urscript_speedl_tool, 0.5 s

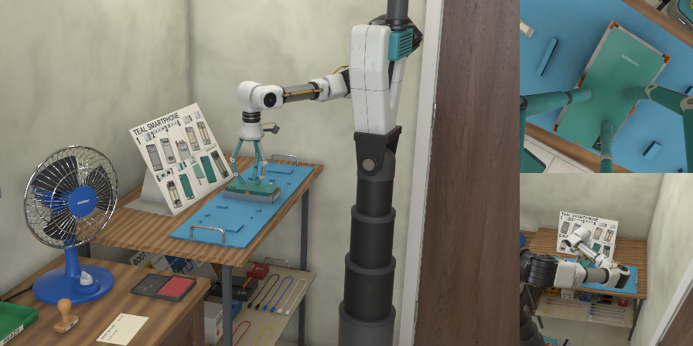R -24 741 2118, 0 100 0, -32 0 -95, 42, tips 0 -27 199, 24 14 199, -24 14 199. Base. Camera 809, 0 32 95, 100 -1 0

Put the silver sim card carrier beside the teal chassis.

speedl(in_tool([0.033, -0.093, -0.006, -0.02, 0.08, 0.45]), a=5)
rq_move(156)
set_thumb([0.000, -0.027, 0.000])
set_index([0.023, 0.013, 0.000])
set_middle([-0.022, 0.013, 0.000])
set_base([0.000, 0.000, 0.000])
